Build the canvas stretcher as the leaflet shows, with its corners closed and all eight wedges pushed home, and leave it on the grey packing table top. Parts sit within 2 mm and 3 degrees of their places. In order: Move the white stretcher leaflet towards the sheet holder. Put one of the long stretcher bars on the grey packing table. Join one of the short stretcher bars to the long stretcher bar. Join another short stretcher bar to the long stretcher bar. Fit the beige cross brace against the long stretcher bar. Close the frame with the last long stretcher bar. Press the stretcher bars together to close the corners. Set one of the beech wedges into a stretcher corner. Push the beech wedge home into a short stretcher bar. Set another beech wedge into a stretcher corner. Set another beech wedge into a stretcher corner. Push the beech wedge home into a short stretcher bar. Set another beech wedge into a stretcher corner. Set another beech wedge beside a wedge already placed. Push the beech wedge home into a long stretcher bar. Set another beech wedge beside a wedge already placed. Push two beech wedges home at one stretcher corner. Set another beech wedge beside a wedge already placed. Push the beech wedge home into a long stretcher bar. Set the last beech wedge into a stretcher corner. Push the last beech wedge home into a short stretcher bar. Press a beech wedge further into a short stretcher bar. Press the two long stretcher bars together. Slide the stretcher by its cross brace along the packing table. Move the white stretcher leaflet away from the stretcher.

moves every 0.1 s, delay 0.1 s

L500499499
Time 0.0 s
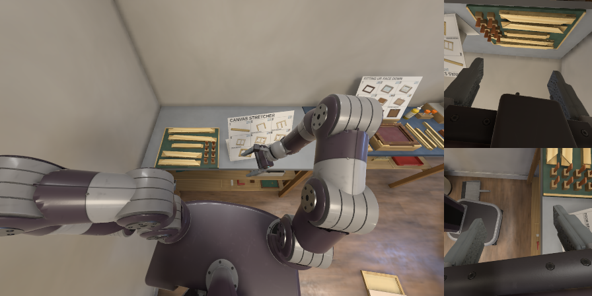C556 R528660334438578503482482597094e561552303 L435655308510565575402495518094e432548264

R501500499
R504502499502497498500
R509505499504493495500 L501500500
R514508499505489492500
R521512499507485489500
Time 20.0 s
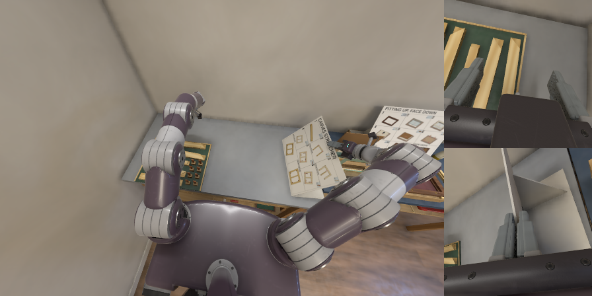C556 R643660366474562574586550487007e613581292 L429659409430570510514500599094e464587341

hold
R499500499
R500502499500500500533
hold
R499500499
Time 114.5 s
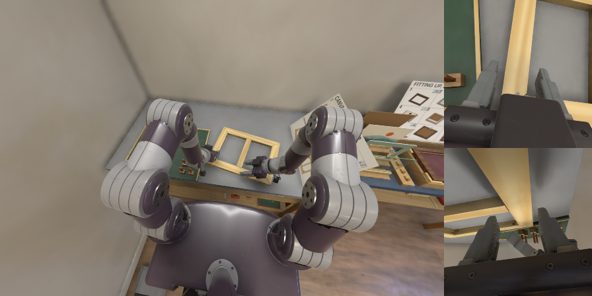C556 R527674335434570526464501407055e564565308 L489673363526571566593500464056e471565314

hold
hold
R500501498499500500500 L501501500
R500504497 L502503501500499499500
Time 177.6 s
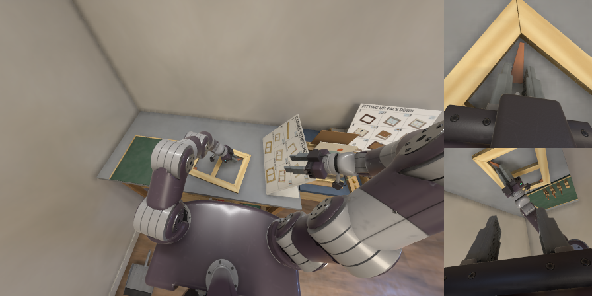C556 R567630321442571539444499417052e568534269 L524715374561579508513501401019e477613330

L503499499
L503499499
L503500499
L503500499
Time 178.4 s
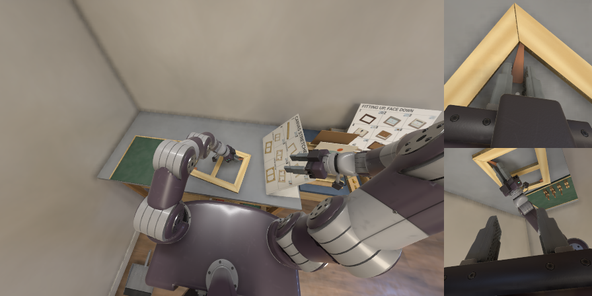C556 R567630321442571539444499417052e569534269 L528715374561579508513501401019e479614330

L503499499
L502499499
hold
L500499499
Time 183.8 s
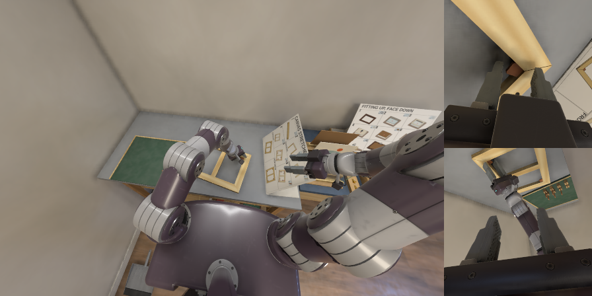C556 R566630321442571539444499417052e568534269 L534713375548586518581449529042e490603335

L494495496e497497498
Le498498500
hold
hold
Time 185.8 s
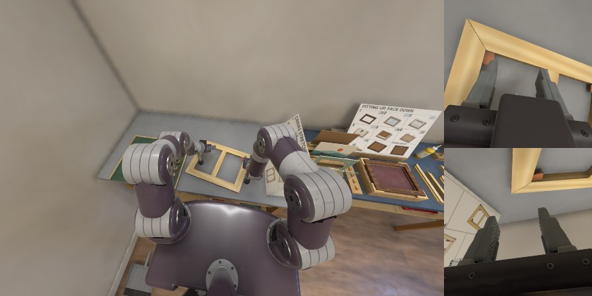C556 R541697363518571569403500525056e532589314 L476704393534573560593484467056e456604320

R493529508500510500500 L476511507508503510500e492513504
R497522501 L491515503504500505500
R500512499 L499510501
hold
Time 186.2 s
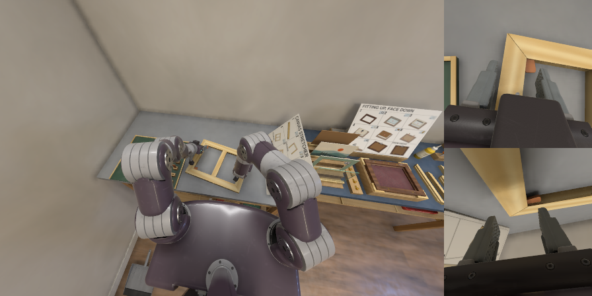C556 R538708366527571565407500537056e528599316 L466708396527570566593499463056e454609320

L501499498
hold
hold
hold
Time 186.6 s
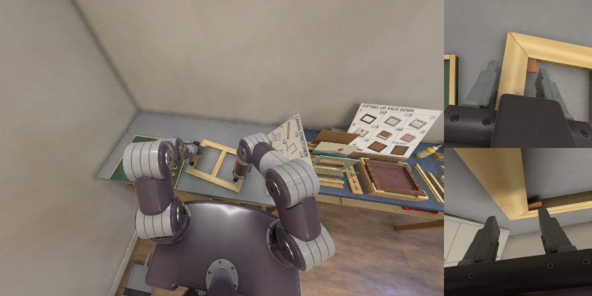C556 R538708366526571566407500537056e528599316 L466708397526570567593500463056e454609321

L502499500
hold
hold
L501499499
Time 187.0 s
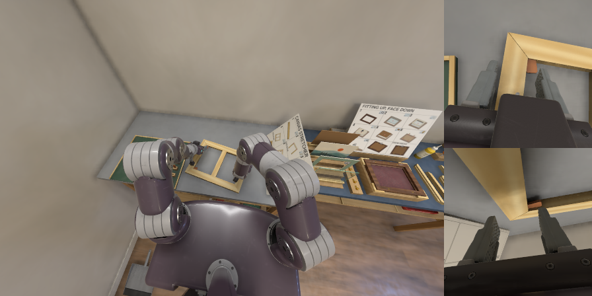C556 R538708366526571566407500537056e528599316 L467709397526570567593499464056e454609320

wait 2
R501502500501501500500 L500500499
R502505500 L499502498
R502509499 L498507498499500501500
R501513499 L499511499
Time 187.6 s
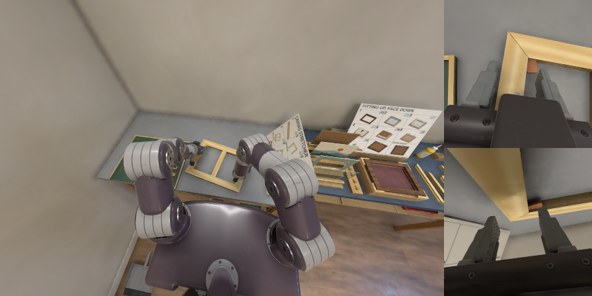C556 R538710366527570566407500538056e528602317 L466710397526570566593499464056e454611321

R500512500 L501511499
R499509500 L502508498
R497504500 L503504497
R496500501 L504501497
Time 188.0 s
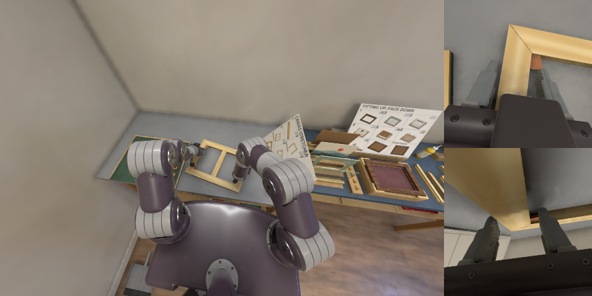C556 R538715366527570566407500538056e527606317 L466714396526571566593500463056e454614321

R497499500 L505499497
R497499500 L504498498
R497499500 L504498498
R497499501 L505499498
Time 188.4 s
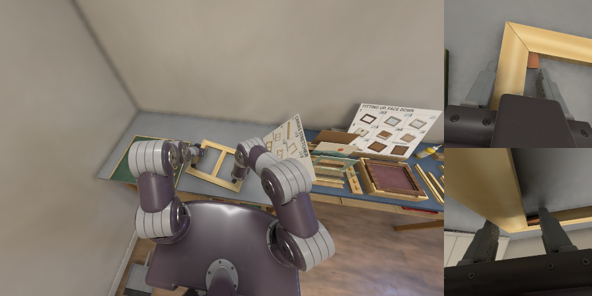C556 R537715367527570566407500538058e526606317 L468715396526571566593500464058e455614321

hold
hold
L503498497
hold
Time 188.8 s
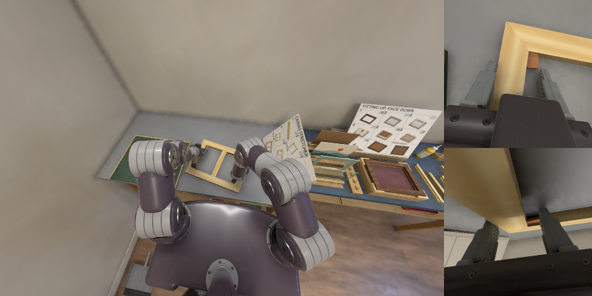C556 R537715367527570566407501538058e526606317 L468715396525571566593500464059e455614321

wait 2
R499499500 L502499499
R500498499 L500498500
R502495498 L499494500
R503491498 L498490501
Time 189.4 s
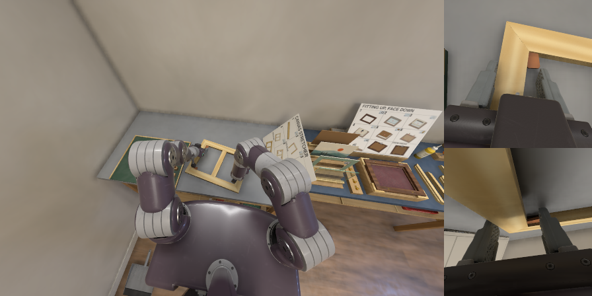C556 R537715367527570566407500538056e526606317 L468714396526571566593500464057e455614321

R503485498 L498485500500501500500
R502480499 L499480500
R501476498 L500476498
R501472498 L500472498500499499500
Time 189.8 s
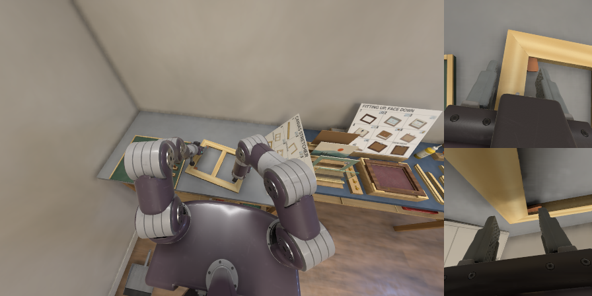C556 R537708366527570566407500538056e527598316 L467707396526571566593500463056e454607320

R501463499 L499464496499497497500
R501453499 L495458494498493493475
R501445499 L489468487495484486500
R501441499 L483483481493476479500
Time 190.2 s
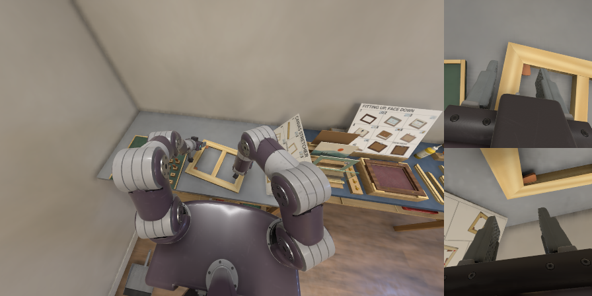C556 R537691366526570566407499537056e529580311 L465692395526570567595492471034e453592317

R501440500 L480493478493473476500
R501439500 L480498478492473476500
R501439500 L480499478492473475500
R502440500500499499484 L480499478493473475500
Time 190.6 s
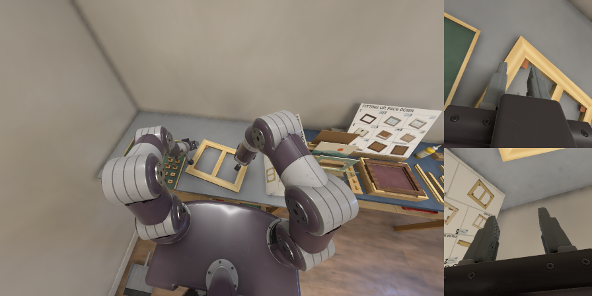C556 R537665366526570566407499537056e534558300 L456690386524569568590457512031e448587315

R507441499499494495500 L480499478493473475500
R513444499497487491500 L480499478493474475500
R521455500496479485500e512481482 L480499478494474475500e481495502
R526469501495473480500e521482479 L480499478494474475500
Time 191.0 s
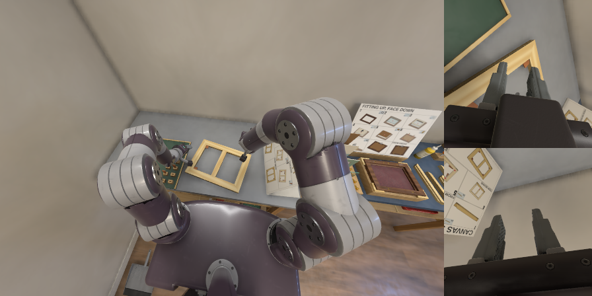C556 R541640367523570568403509523040e542542288 L447689376522567571555432548031e440585314

R528483500495470478500e521491484 L480499479494474475500
R528493499496470478500e518498488 L480499479494474475500
R528497499497471478500e517500493 L480498479494474474500
R528499499497471478500 L480499478495474474500
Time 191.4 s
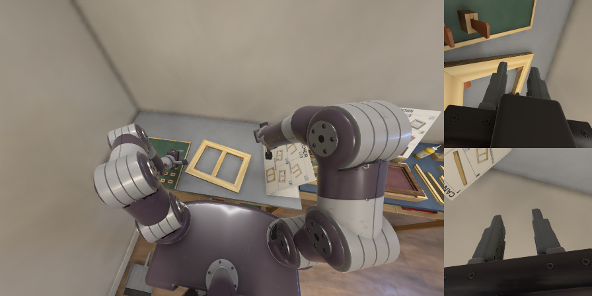C556 R552635367514568572411541479040e550541282 L437690367519566573503425566031e432584312

R527499499498470477500 L480499478495474474500
R527499499499470477500 L480499479495475474500
R527499498500471477500 L480499479495475473500
R527499499501471477500 L480499478495475473500
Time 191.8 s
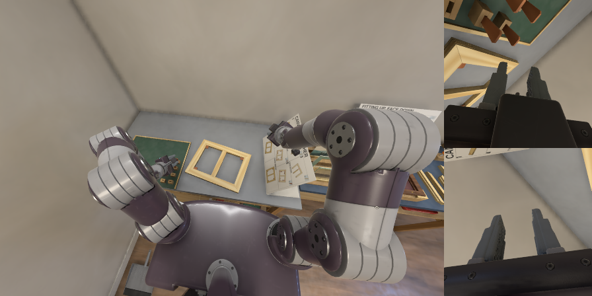C556 R564634368504567574447565445040e557542281 L428690358517564575450440562031e422584307

R527499499502470477500 L479499479496475473500
R527499499502470477500 L479499479496475473500
R527499499503471476500 L480499479496475473500
R527499499504471476500 L481501479496476474500
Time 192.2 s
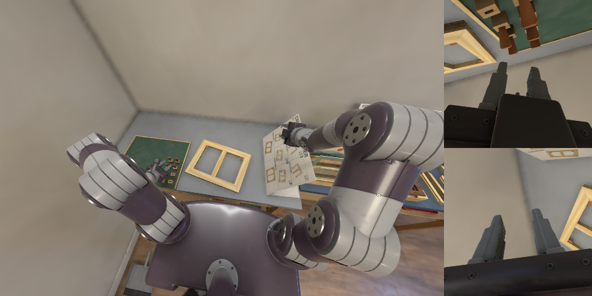C556 R576634368493565576500576435040e566542284 L419689348514562577411473538031e411585300

R527498499505471477500 L485513484497482480500
R527499499506471477500 L490525489498488487500
R527499499506472477500 L495526495499494494500
R526500499507472478500 L499521498
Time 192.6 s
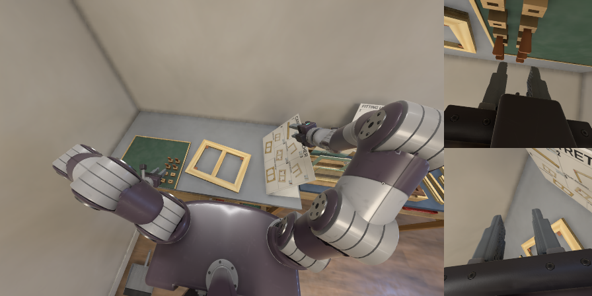C556 R587634368482563575553571453040e575545286 L413697343512561578401500516031e404594297

R524500499507475480500 L500511499
R521500499506480484500 L501503499
R516499499505485488500
R511498499504489491500
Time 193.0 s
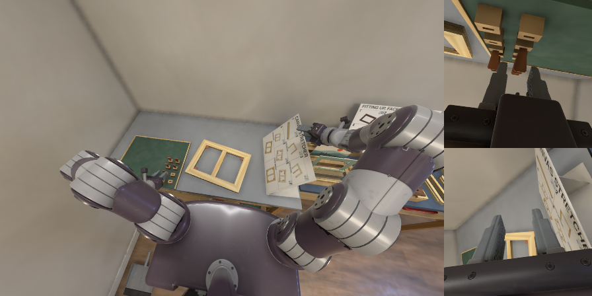C556 R597634368473562574582555484040e582549288 L413701342512561578401500515031e403597297

R505498499503494495500
hold
hold
hold
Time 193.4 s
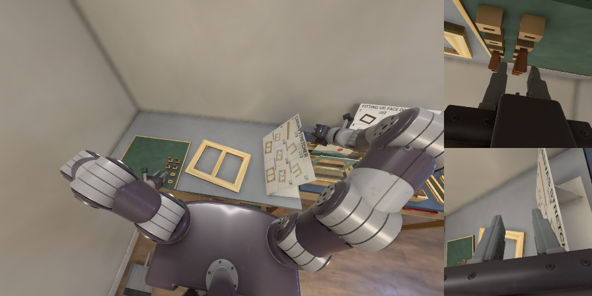C556 R599634368471561573586550492040e584549288 L413701342512562578401500515031e403597297

hold
L500499498
hold
hold
hold
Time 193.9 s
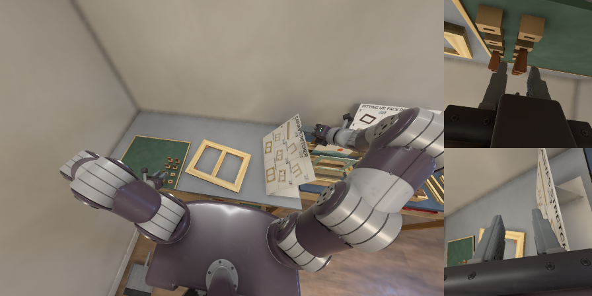C556 R599634368471561573586550492040e584549288 L413701342512562578401500515031e403597297

L499502501
L499505504
L499508506
L499508506501499500500
L499506504
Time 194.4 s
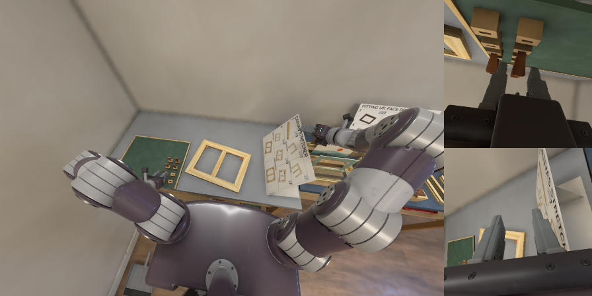C556 R599634368471561573586550492040e583549288 L412704344512561578401500515031e403600299

L499505503
hold
hold
hold
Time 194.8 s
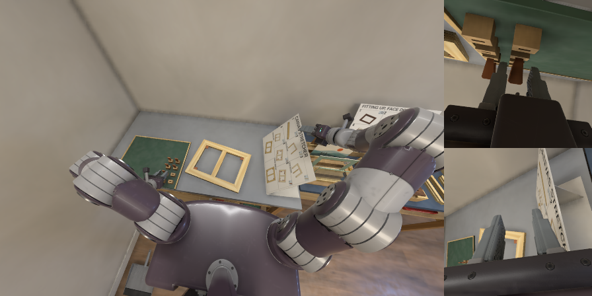C556 R599634368471561573586550492040e584549288 L412706346512561578401500515031e403602300

L500499499500500500469
hold
hold
hold
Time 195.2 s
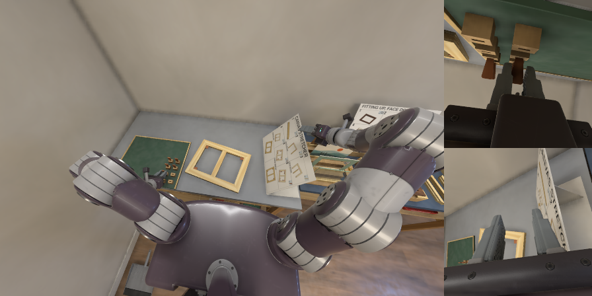C556 R599634368471561573586550492040e584549288 L412706346512561578401500515019e403602300

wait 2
L501493499
L501487499
L501482499e507482496
Re500501500 L500477499e507478496
R501500498 L501471499500501500500
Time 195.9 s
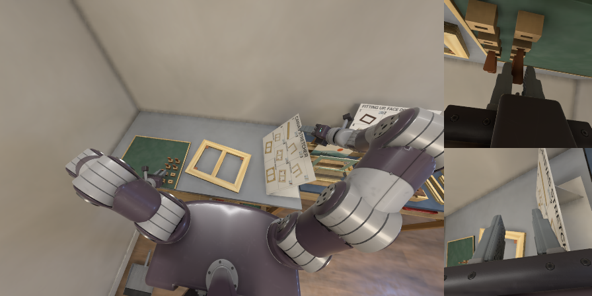C556 R599634368471561573586550492040e584550288 L412700346511561578401500514019e405595299

L504467499500504502500
L514473501502516508500
L525483501503529514500
L529492501504535517500
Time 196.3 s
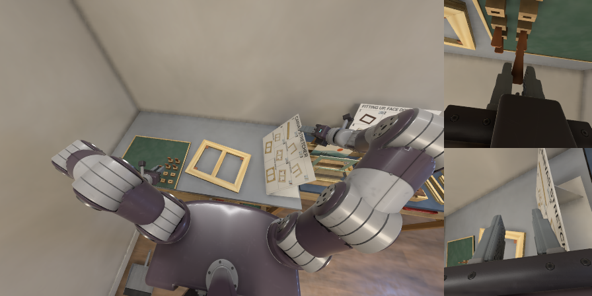C556 R599634368471561574586550492040e583550288 L416688346518562577405491530019e409583299

L530498500505536517500
L530500500506536516500
L530500499508536515500
L529500499509536515500
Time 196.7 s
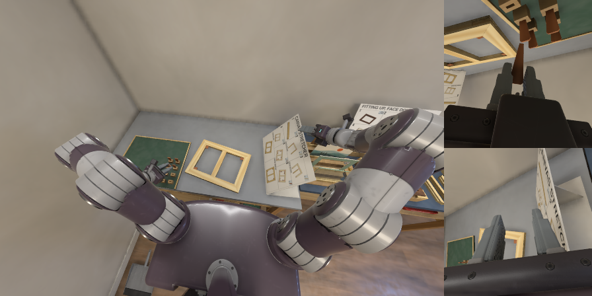C556 R599634368471561573586550492040e583550288 L428687347540564566438466571019e412582304

L529500498510536514500
L529499498511536513500
L528499498512535513500
L527500498512535512500
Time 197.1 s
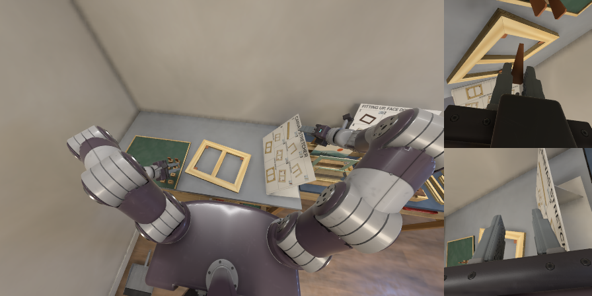C556 R599634368471561573586550492040e583550288 L441688346557566549490446584019e417581310

L527500498513536510500
L527499497514536509500
Re500499500 L526499497514535508500e520501512
L526499497515535507500
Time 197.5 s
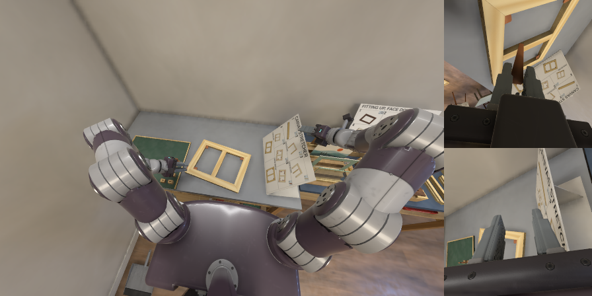C556 R599634368471561573586550492040e583550288 L453688346567568529541434563019e424581316

L525499497515536506500
L525500497515535504500
L525500498515535503500
L524499498516535502500
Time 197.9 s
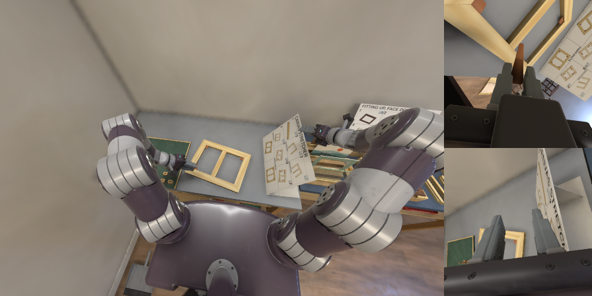C556 R599634368471561574586550492040e583549288 L464688345571570506569429516019e433582322

L523499498516535501500
L523500498515535499500
L523499498515536498500
L522499498515536497500
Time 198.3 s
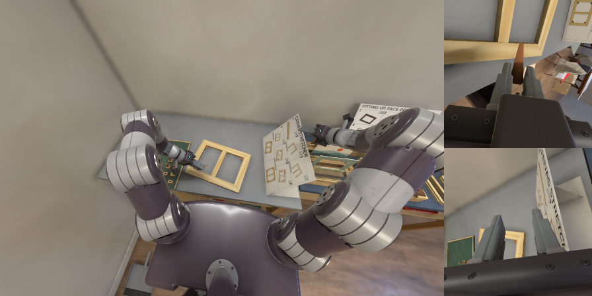C556 R599634367471561574586550492040e583549288 L475688345568572485563432462019e444583328

L522499499515535496500
Re500499501 L522500499515535495500e526507505
L522500499514535494500
L522499499513535493500
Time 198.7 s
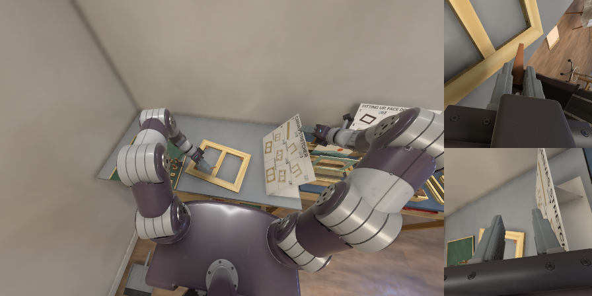C556 R599634367471561574586550492040e583549287 L485688345558574466526443422019e455586331

L521499499513536492500
L521500500512536492500
L521500500511535491500
L520499500510535490500
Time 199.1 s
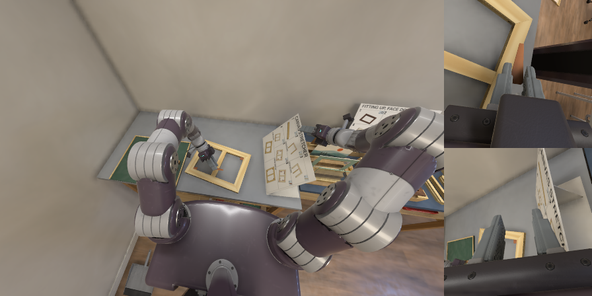C556 R599634367471561574586550492040e583549288 L495688345544576451474459413019e466589333

L520499500510536489500
L521499501509536488500
L521500501508535488500
L520501501506535488500
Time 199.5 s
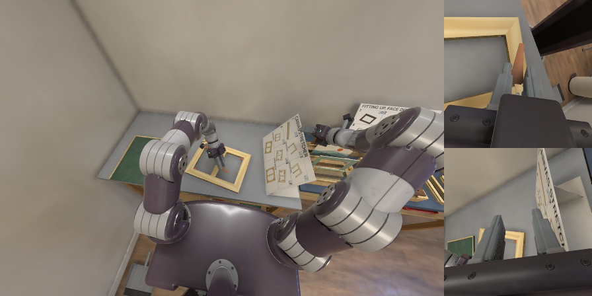C556 R599634367471561574586550492040e583549287 L505688345527577443425479437019e477593334

L519504501505535488500
L517519502505531489500
L514535501504524490500
L507542500502513494500
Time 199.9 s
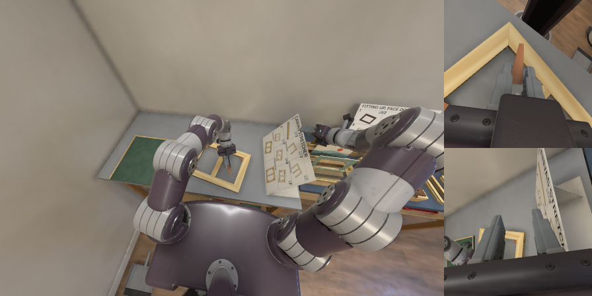C556 R599634367471561574586550492040e583549288 L513694346509579439402496480019e487605335

L501542500501504498500
L498535499
L498525499
L499513499
